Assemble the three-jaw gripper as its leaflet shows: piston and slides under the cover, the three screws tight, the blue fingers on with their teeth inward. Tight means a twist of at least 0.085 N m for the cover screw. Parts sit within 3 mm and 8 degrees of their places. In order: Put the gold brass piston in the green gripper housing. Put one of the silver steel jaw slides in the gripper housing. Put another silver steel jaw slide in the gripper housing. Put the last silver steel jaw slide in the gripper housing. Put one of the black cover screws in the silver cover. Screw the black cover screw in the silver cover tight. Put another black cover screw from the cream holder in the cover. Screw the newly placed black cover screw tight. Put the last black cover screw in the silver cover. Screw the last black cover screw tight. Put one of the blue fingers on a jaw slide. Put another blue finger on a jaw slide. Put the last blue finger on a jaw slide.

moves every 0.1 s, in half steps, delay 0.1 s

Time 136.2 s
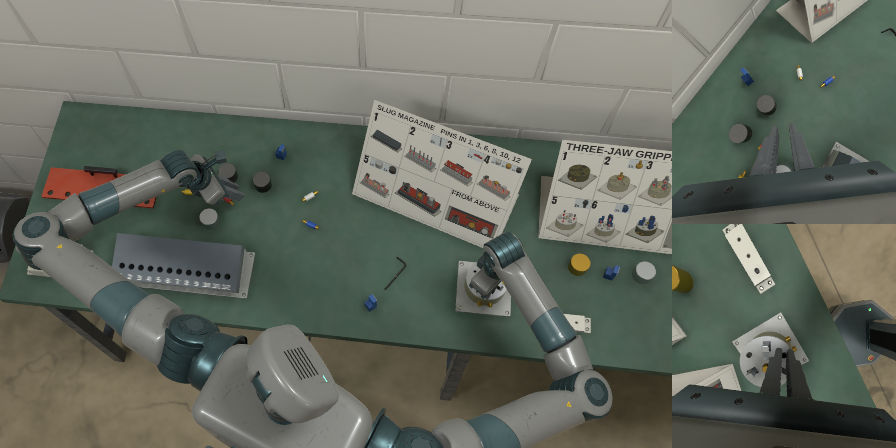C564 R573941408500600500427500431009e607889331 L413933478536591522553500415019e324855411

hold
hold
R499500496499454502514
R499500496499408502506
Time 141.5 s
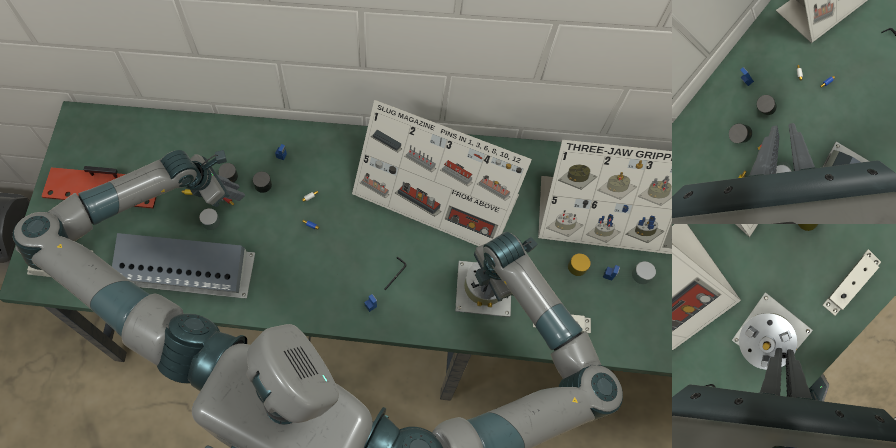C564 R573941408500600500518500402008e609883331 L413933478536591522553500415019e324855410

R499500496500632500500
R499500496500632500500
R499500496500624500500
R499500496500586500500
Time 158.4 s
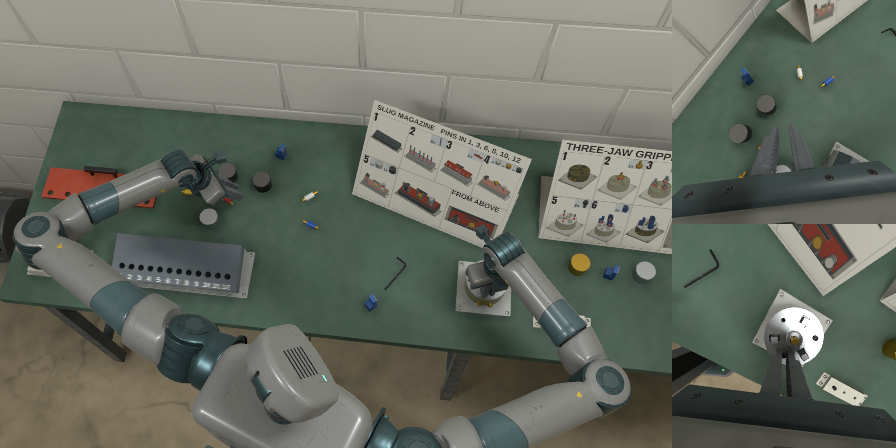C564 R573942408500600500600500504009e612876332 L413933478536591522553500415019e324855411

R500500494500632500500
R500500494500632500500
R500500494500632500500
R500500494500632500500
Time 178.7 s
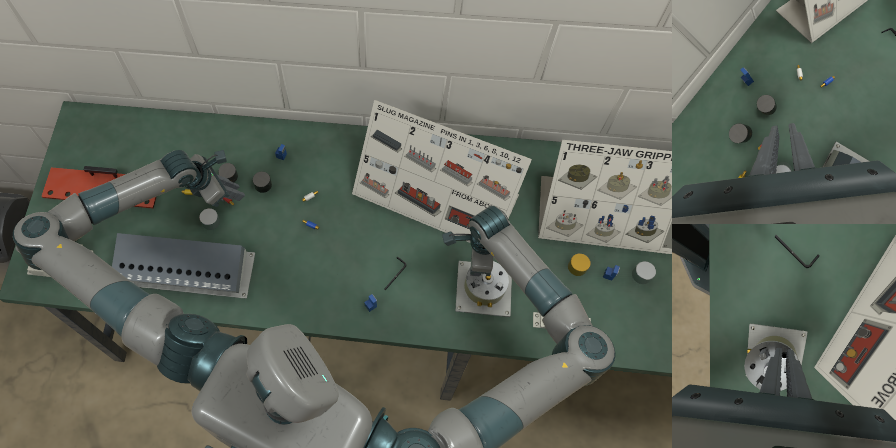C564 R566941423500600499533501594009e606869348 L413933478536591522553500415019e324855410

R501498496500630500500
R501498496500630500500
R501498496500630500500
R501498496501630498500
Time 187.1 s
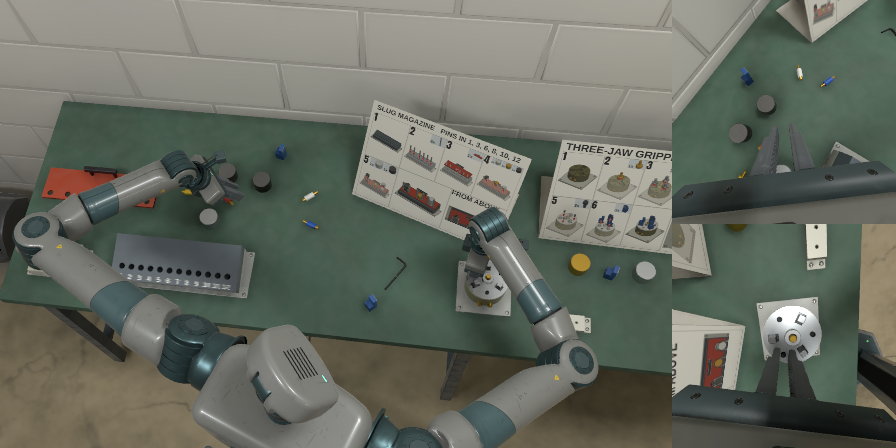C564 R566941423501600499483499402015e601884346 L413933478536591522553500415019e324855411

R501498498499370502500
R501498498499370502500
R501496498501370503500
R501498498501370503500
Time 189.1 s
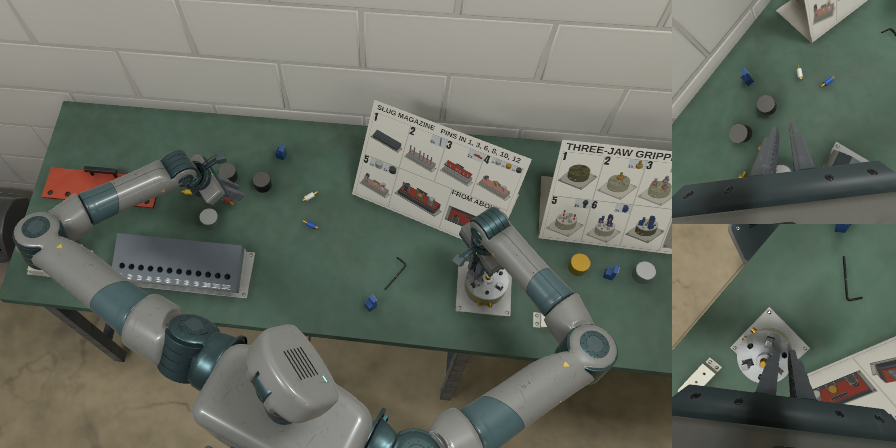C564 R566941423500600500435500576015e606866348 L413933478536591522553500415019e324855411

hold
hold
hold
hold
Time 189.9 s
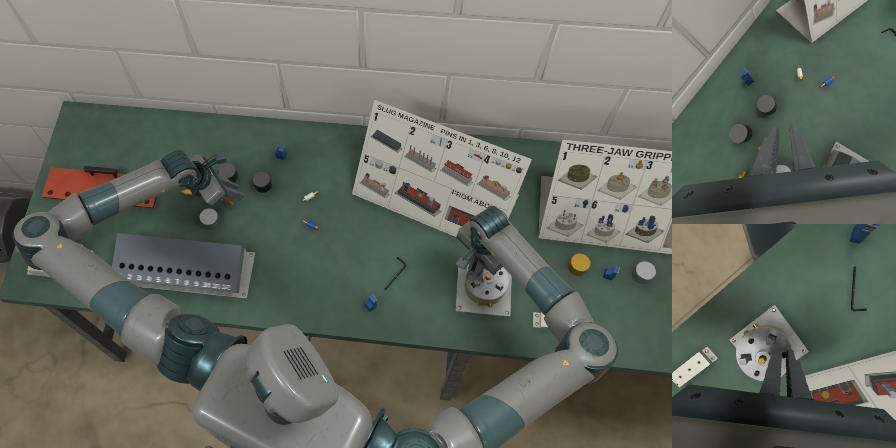C564 R566941423500600499455501589009e606867348 L413933478536591522553500415019e324855411

R501498496501630498500
R501498496502630501500
R501498496503630499500
R501498496501630498500
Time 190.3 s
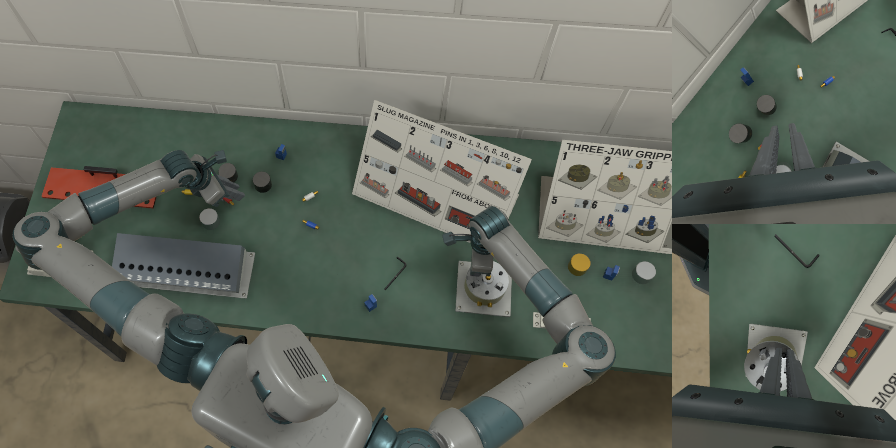C564 R566941423500600500533500594009e606870347 L413933478536591522553500415019e324855410

R501498496501630498500
R501498496500630500500
R501498496500630500500
R499498496500630500500e496514501
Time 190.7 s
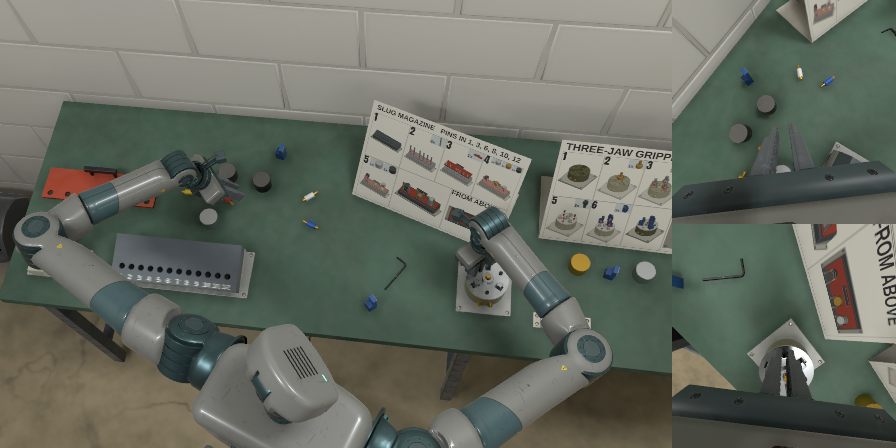C564 R566941423500600499591500541009e605873347 L413933478536591522553500415019e324855410

R499498496501630498500
R499498496501630498500
R499498496501630498500
R499498496500630500500
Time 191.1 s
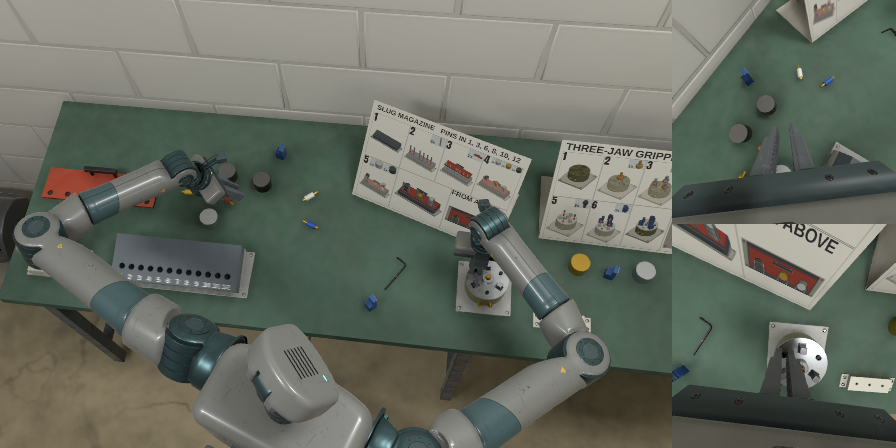C564 R566941423500600500593500462009e604876347 L413933478536591522553500415019e324855410

R499498496500630500500
R499498496500628500500
R499498496500628500500
R499498496500630500500
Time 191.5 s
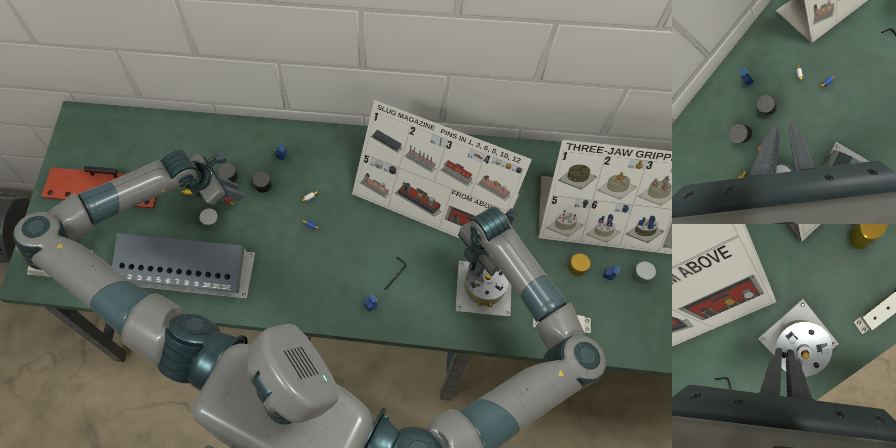C564 R566941423500600500537500407009e603880346 L413933478536591522553500415019e324855410

R499498496501630498500
R499498496501630498500
R499498496500630500500
R499498496500622500500
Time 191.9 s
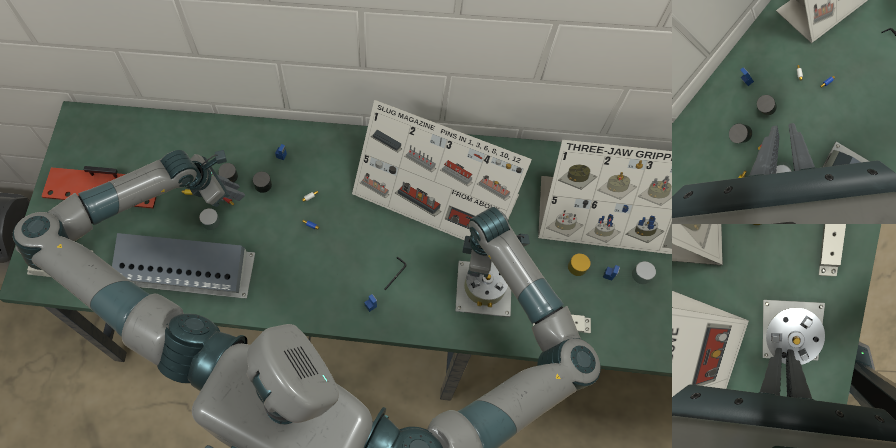C564 R566941423501600500459500409009e601885346 L413933478536591522553500415019e324855410

R499498496500586500500
hold
hold
hold
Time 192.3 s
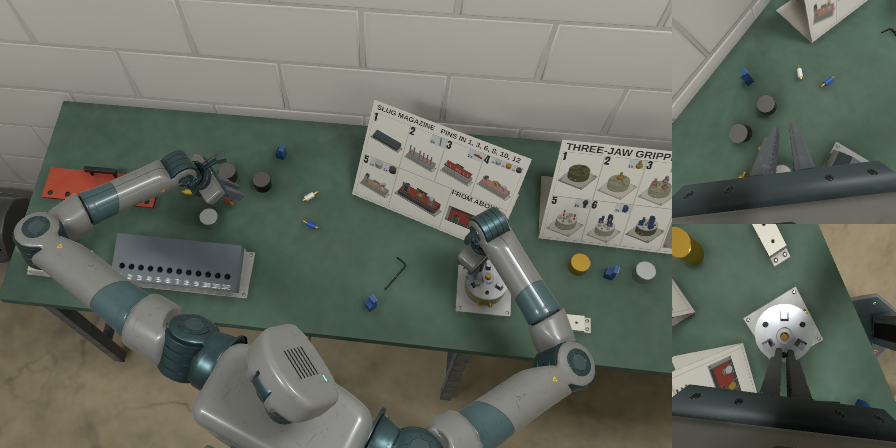C564 R566941423501600500428500431009e600888346 L413933478536591522553500415019e324855410

hold
R499498496499454502514
R499498496499410502506
R501498498499378502500
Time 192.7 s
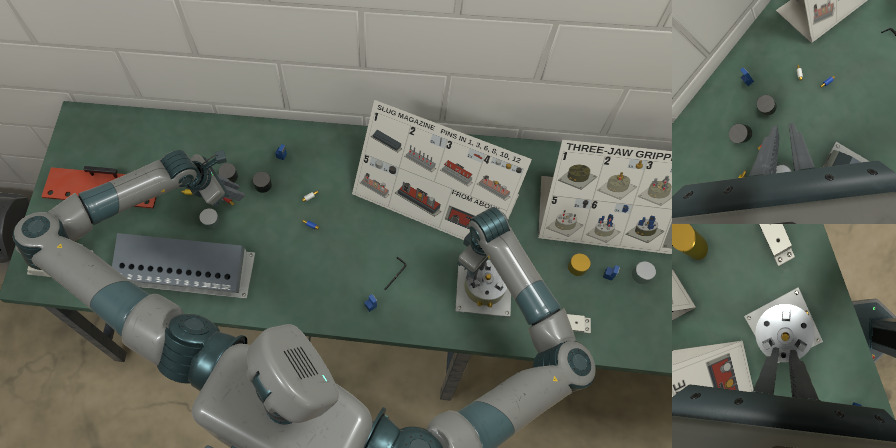C564 R566942423500600499446500416014e600886346 L413933478536591522553500415019e324855410

R503498499500372500500
R501500498500370500500
R501498498500370500500
R501498496499370502500
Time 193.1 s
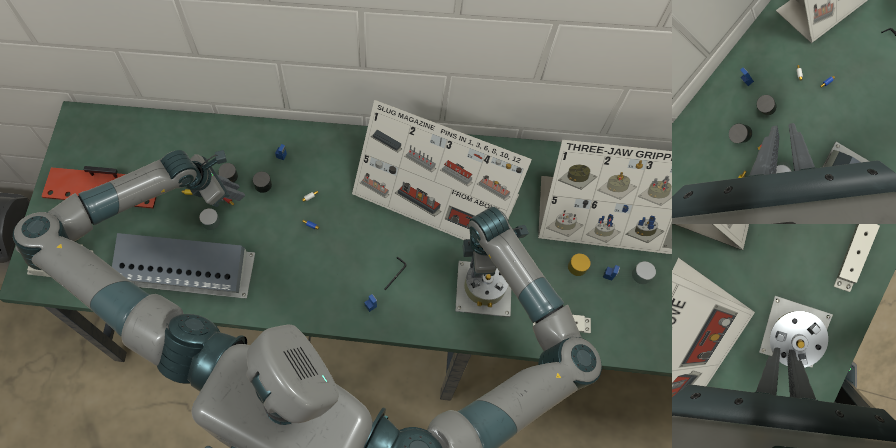C564 R566942423501600499523499403015e602882346 L413933478536591522553500415019e324855411

R501498496499370502500
R501498496499370502500
R501498498501370503500
R501498498501370503500
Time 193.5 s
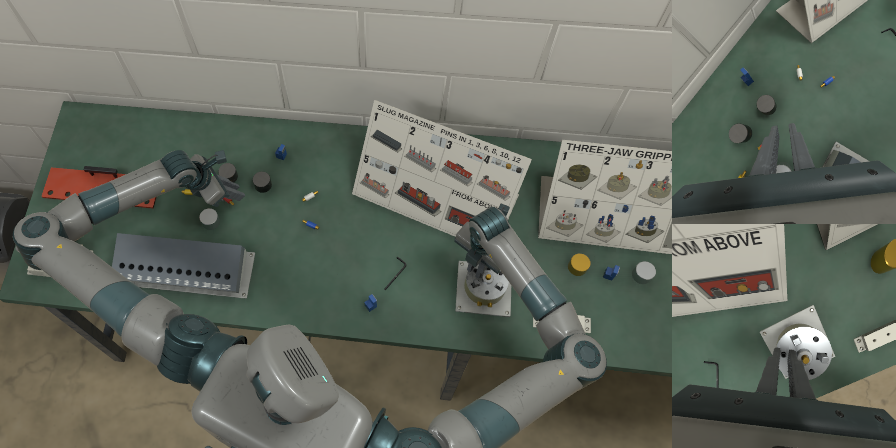C564 R566942423501600499586499449015e604877347 L413933478536591522553500415019e324855411

R501498498499370502500
R501498498500370500500
R501498496500370500500
R499498496499370502500
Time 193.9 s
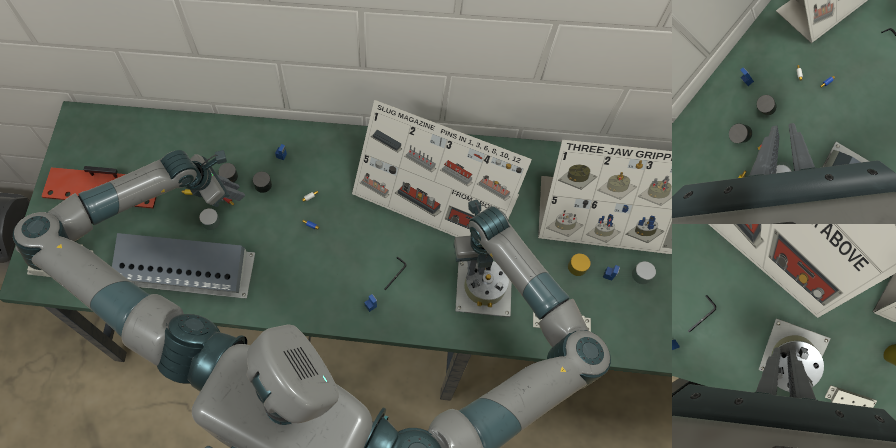C564 R566942423501600499596499527015e605874347 L413933478536591522553500415019e324855411

R501498496499370502500
R501498498499370502500
R501498498499370502500
R501498498499370502500
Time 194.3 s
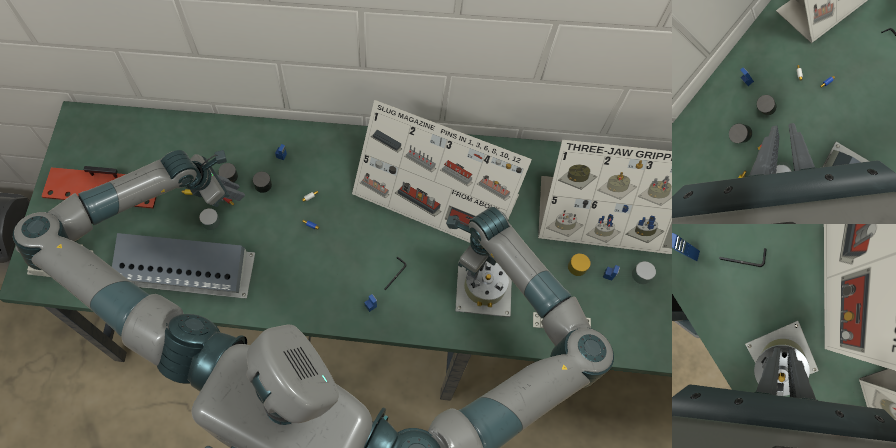C564 R566942423500600499547500588015e605871348 L413933478536591522553500415019e324855411

R501498496499370502500
R501498496499370502500e502478505
R501496498502370501500
R499498497500370500500
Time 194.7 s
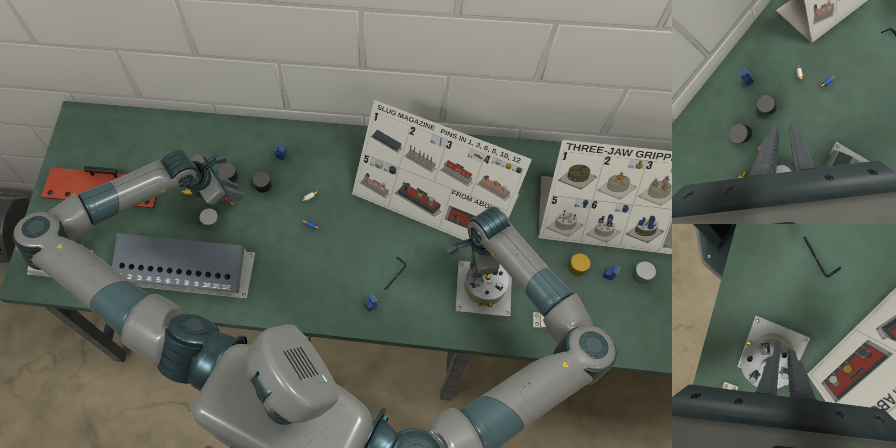C564 R566941423500600499468501595015e606867348 L413933478536591522553500415019e324855411

R499500497500378500500
R501498498499416502500
R501498496499458502500
hold
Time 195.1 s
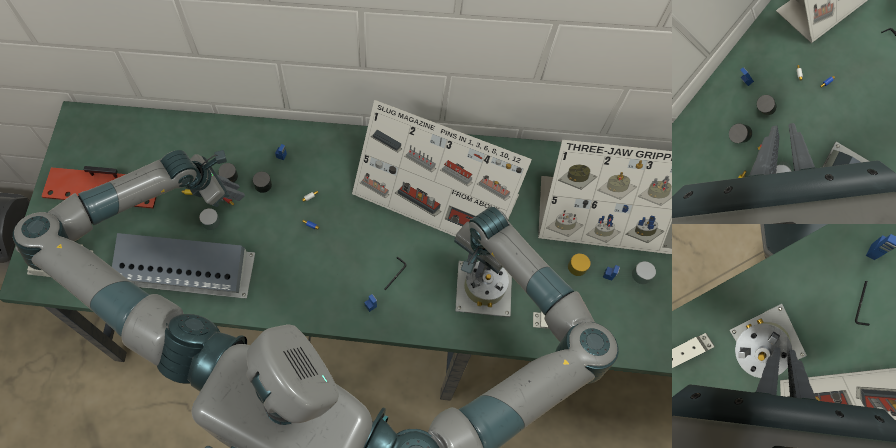C564 R566941423500600499422500563015e606865348 L413933478536591522553500415019e324855411

hold
hold
R501498498501546498485
R501500498501590498500
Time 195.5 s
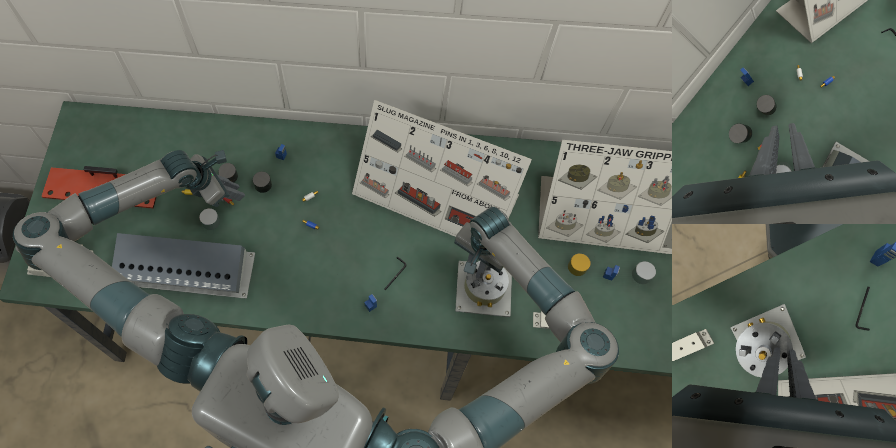C564 R566941423500600499426501567009e606865348 L413933478536591522553500415019e324855410

R501500496501620498500
R501500496502628501500
R501500496502630501500
R501500496500630500500
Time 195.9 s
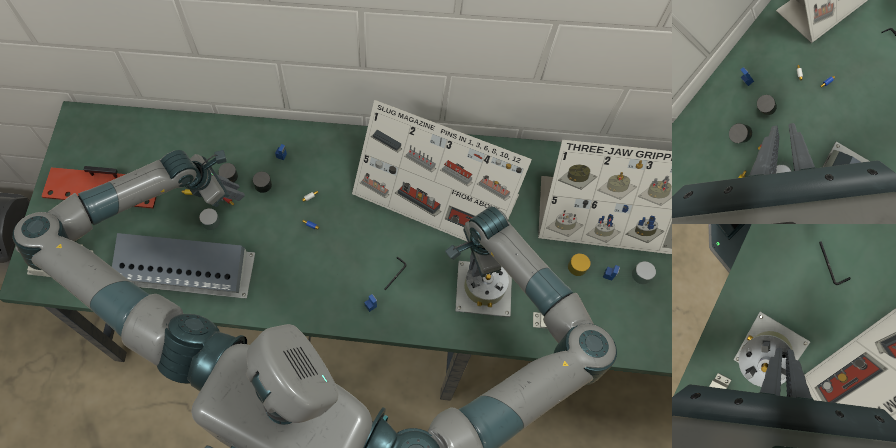C564 R566941423500600500493500600008e606868348 L413933478536591522553500415019e324855410

R501500496500630500500
R501500496500630500500
R501500496501630498500
R501500496501630498500
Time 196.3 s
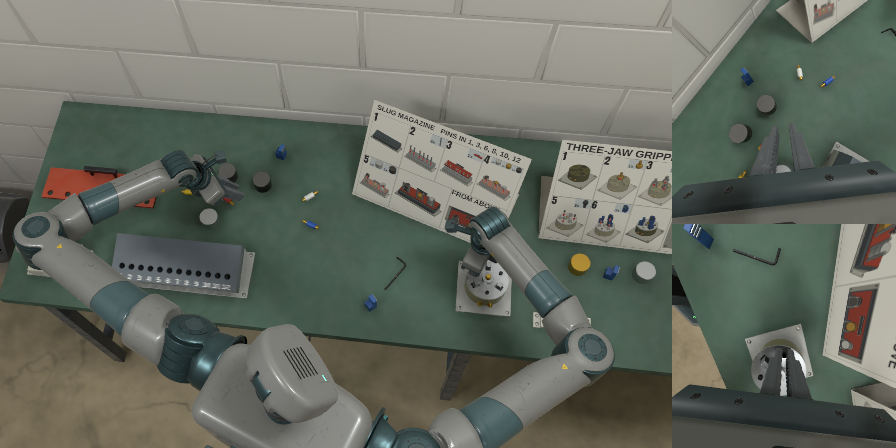C564 R566942423500600500568500574008e605871347 L413933478536591522553500415019e324855411

R501500496501630498500
R501500496500630500500e495512502
R500500494500630500500
R500500494500630500500
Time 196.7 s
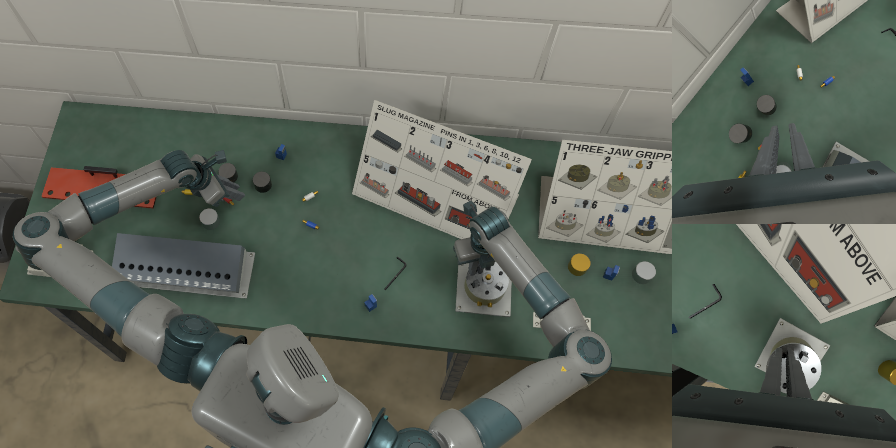C564 R566942423500600500600500502008e605874347 L413933478536591522553500415019e324855411

R500500494500630500500
R500500494500630500500
R499500496500630500500
R499500496498630499500
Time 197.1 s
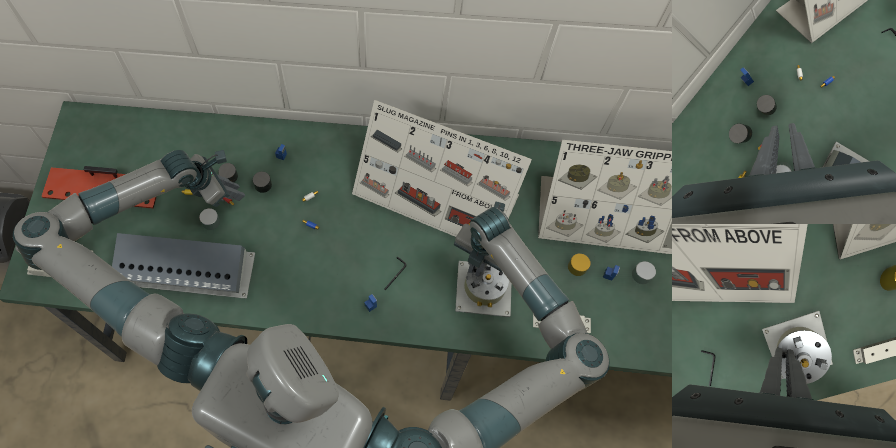C564 R566942423500600500571500429008e604878346 L413933478536591522553500415019e324855410

R499500496498630499500
R499500496500630500500
R499500496500630500500
R499500496500630500500
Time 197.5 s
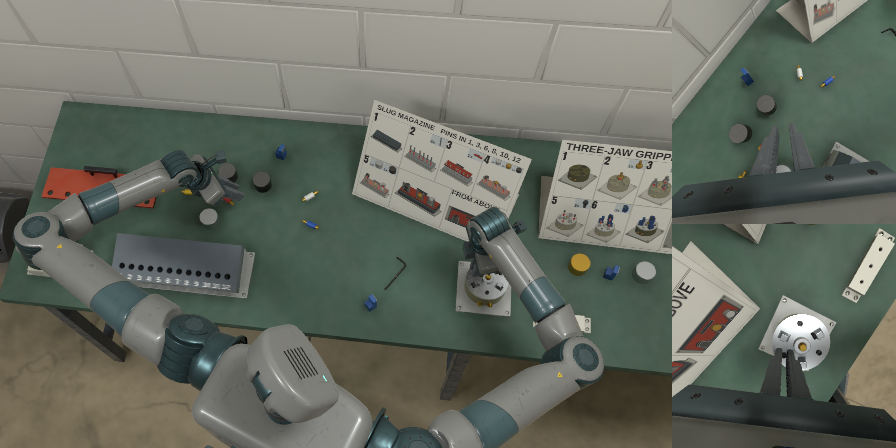C564 R567942423500600500497500400008e602882346 L413933478536591522553500415019e324855410

R499500496500630500500
R499500496500622500500
R499500496500584500500
R499500496500542500500
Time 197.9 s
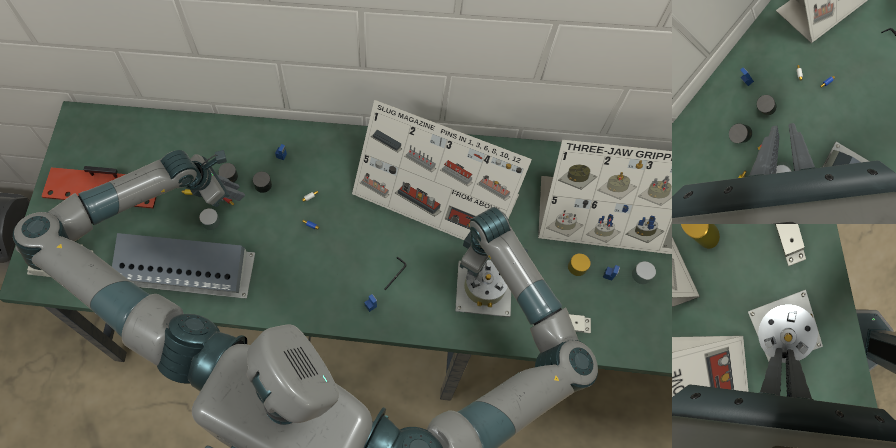C564 R566942423500600500432500427008e600887346 L413933478536591522553500415019e324855410

hold
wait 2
R501498496500500500500
hold
hold
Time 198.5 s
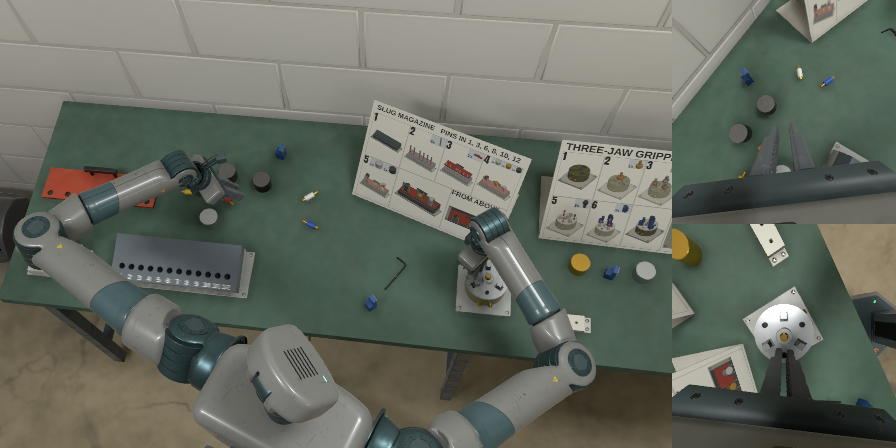C564 R566942423500600500427500431008e600887346 L413933478536591522553500415019e324855410

hold
R501498496500500500500
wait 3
R501498496500492500514
R499498497500454500507e513464507
R499498497500410500500
R501498498500382500500
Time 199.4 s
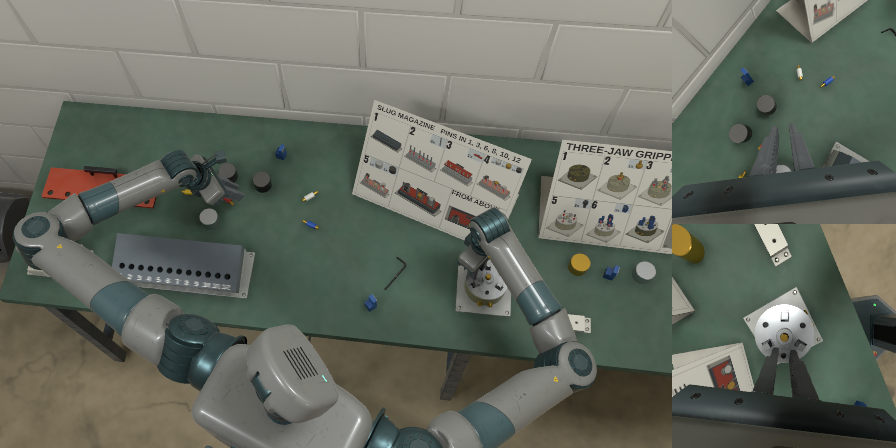C564 R566942423501600500439500421015e602883346 L413933478536591522553500415019e324855411

R499500497499372502500
R501498498499370502500
R501498496499370502500
R501498496500370500500
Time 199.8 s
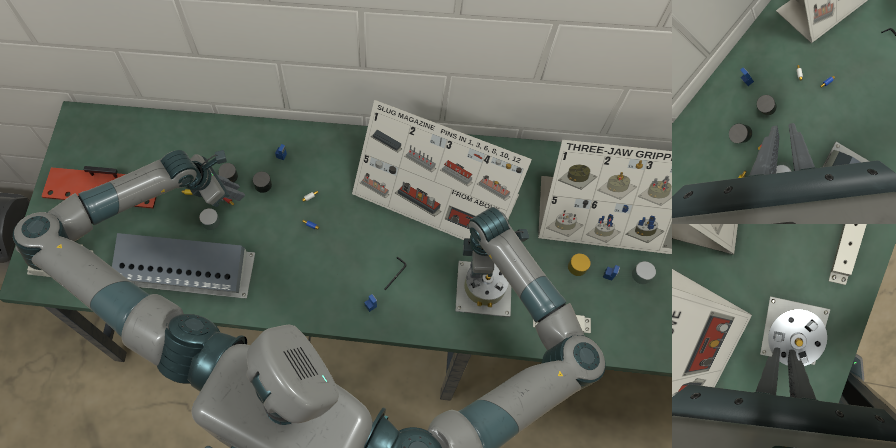C564 R566942423500600500513499401015e604878346 L413933478536591522553500415019e324855411

R501498496500370500500
R501498498500370500500
R501498498499370502500
R501498496499370502500
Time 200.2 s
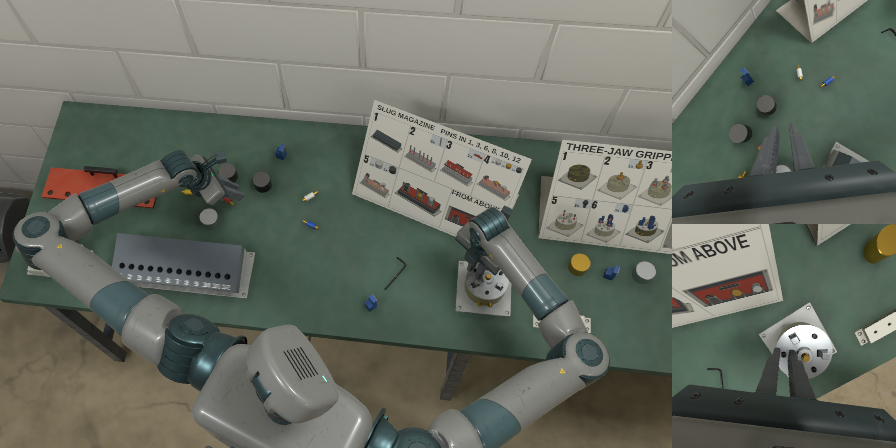C564 R566942423501600500581499441015e604875347 L413933478536591522553500415019e324855411

R501498498499372502500
R501498498499372502500
R499498497499370502500
R499498496499370502500
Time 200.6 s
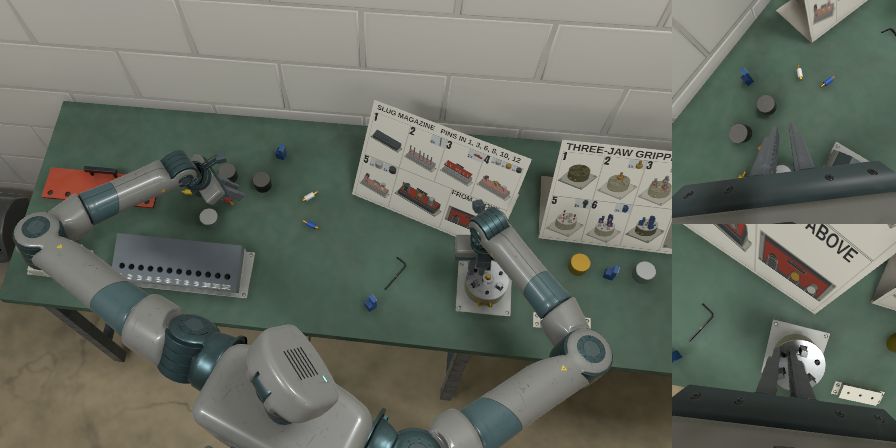C564 R566942423500600499599500517015e605872348 L413933478536591522553500415019e324855411

R501498496501370503500
R501498496501370503500
R501498498500370500500
R501498498500370500500
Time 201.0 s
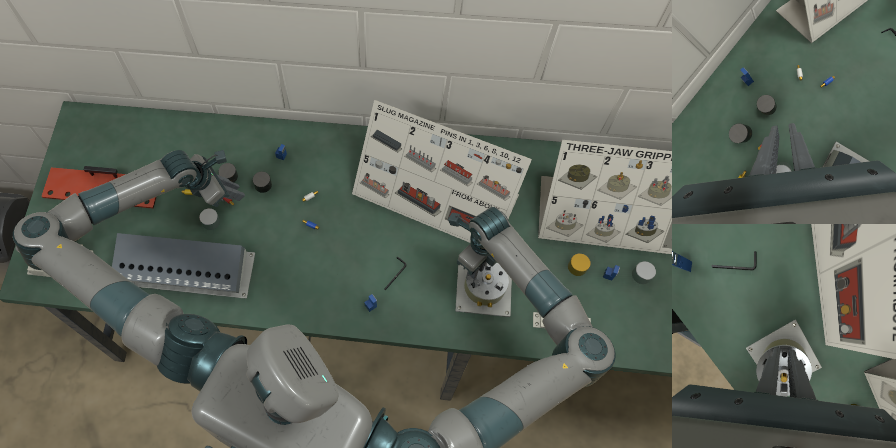C564 R566942423500600500556500583015e606869348 L413933478536591522553500415019e324855411

R501498498500370500500e499480510
R501498498499370502500
R501498498499370502500
R501498496499370502500
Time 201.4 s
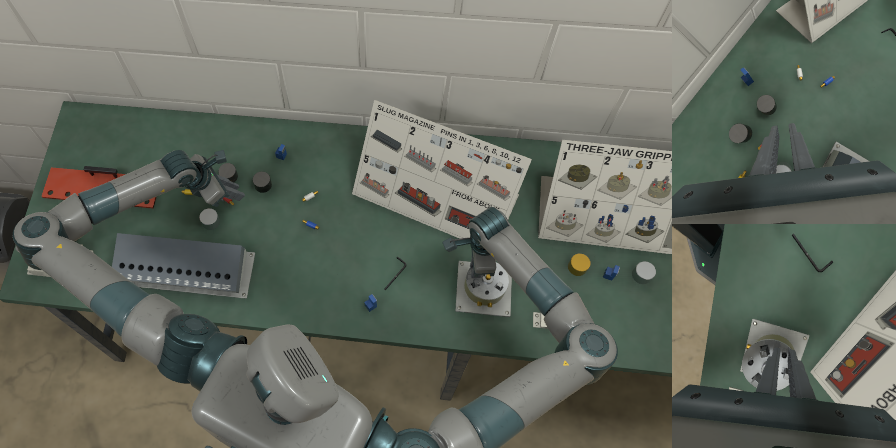C564 R566942423500600500478500598015e606865348 L413933478536591522553500415019e324855411

R501500496499378502500
R501498496500416500500
R501498498500458500500
hold
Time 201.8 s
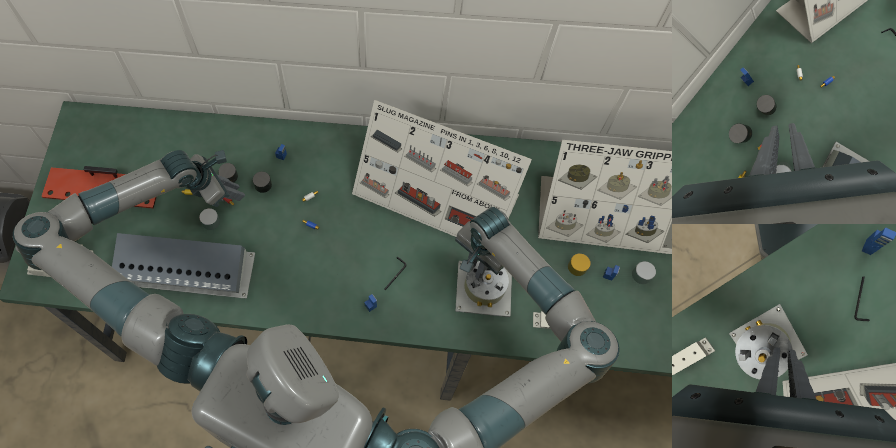C564 R566942423500600499424501565015e606864348 L413933478536591522553500415019e324855411

hold
hold
R501498496500544500485
R501498496501590498500
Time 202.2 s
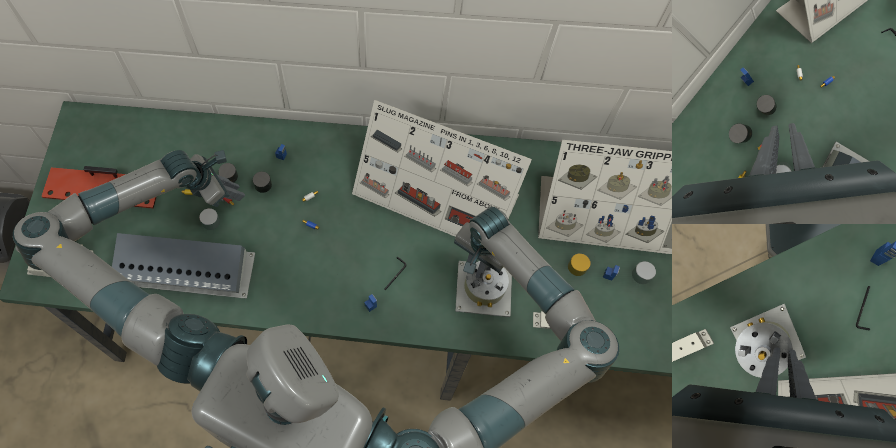C564 R566942423500600499423501563015e606864349 L413933478536591522553500415019e324855411

R501498496501620498500
R501498496501628498500
R501498496502630501500
R501498496502630501500e497510501
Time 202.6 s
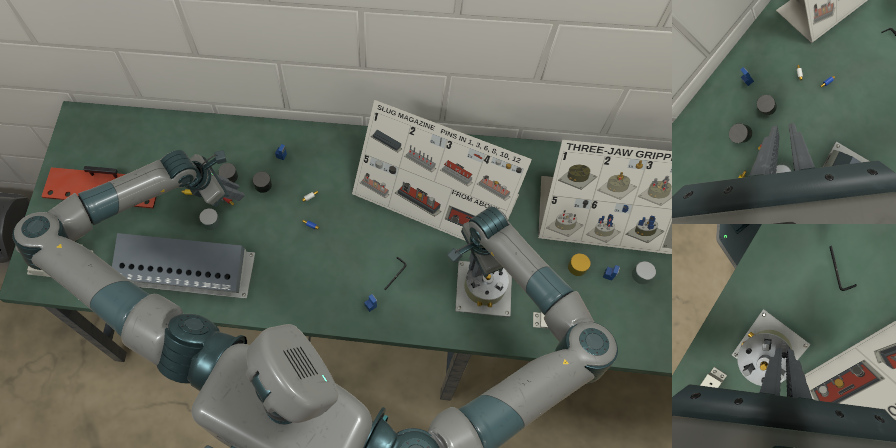C564 R566942423500600499483501599009e606867348 L413933478536591522553500415019e324855410

R501498496501630498500
R501498496501630498500
R501498496501630498500
R501498496500630500500
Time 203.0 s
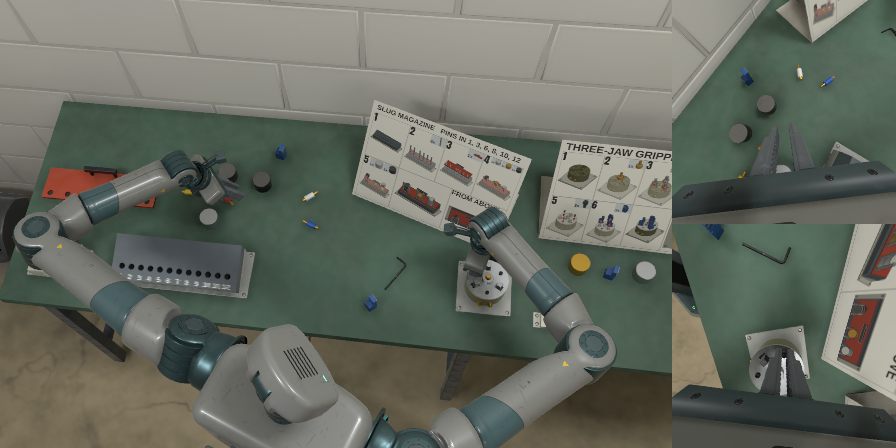C564 R566942423500600499560500580009e606869348 L413933478536591522553500415019e324855410

R501498496500630500500
R501498496501630498500
R501498496501630498500
R499498496501630498500
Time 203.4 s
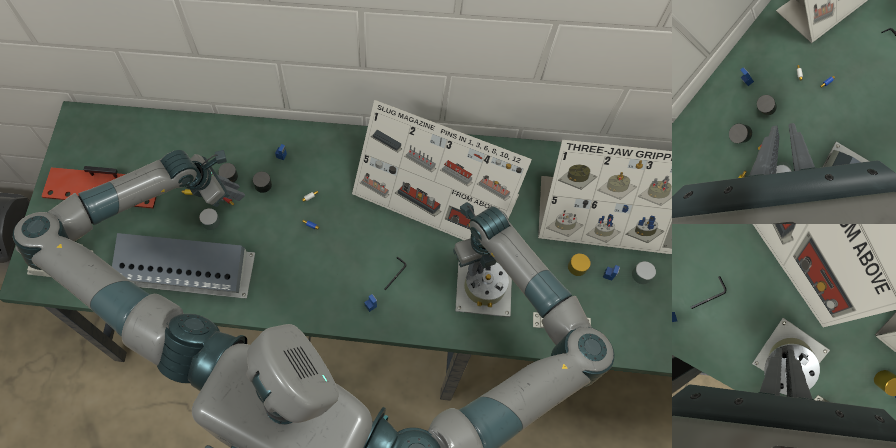C564 R566942423500600499599500512009e605872347 L413933478536591522553500415019e324855410

R499498496501630498500
R499498496500630500500
R499498496500630500500
R499498496500630500500
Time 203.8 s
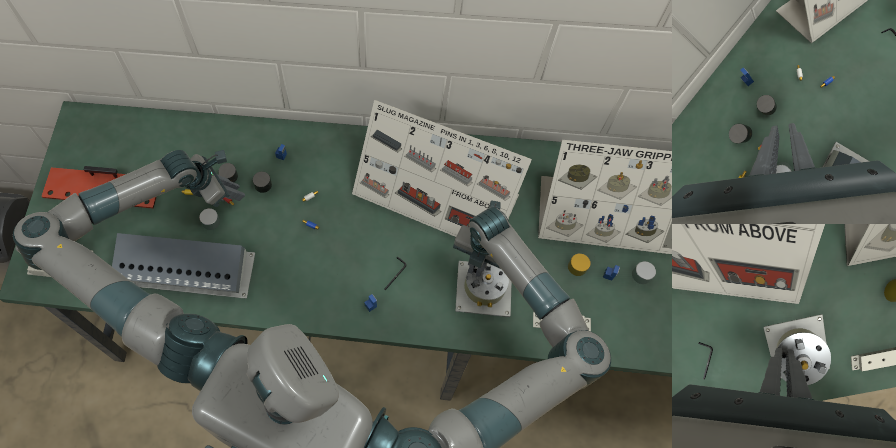C564 R566942423500600500577499437009e604876347 L413933478536591522553500415019e324855410

R499498496501630498500
R499498496501630498500e493516502
R499498496500630500500
R501498496500630500500
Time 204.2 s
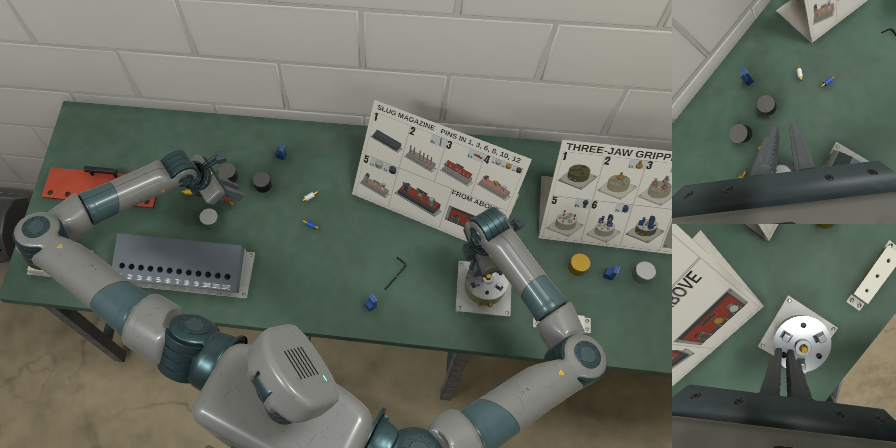C564 R566942423501600500508500400009e603879346 L413933478536591522553500415019e324855410

R501500496500630500500
R501500496500622500500
R501500496500586500500
hold
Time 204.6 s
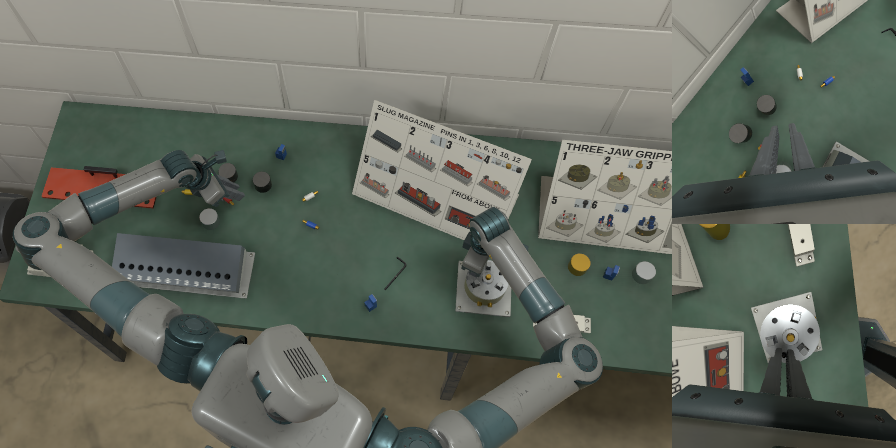C564 R566942423500600500436500423009e602883346 L413933478536591522553500415019e324855410

hold
hold
R499500496500502500500
hold
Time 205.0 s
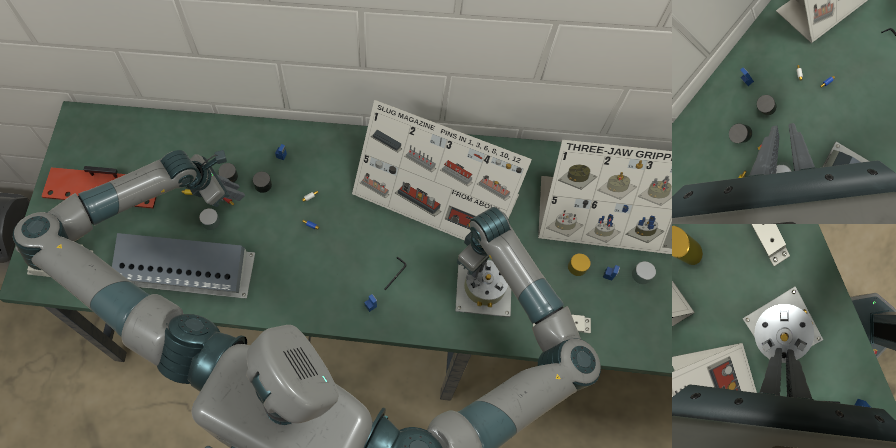C564 R566942423500600500428500431009e602884346 L413933478536591522553500415019e324855411

hold
R499498496500458500514
R499498496500416500506
R501496498500388500500
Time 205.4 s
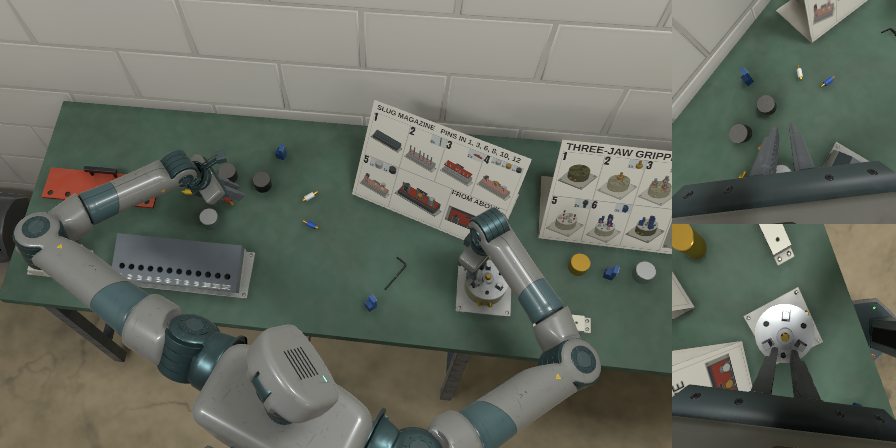C564 R566942423500600500445500417014e602883346 L413933478536591522553500415019e324855411

R501494498499382502500
R501494498499380502500
R503494499500380500500
R501496498502378501500
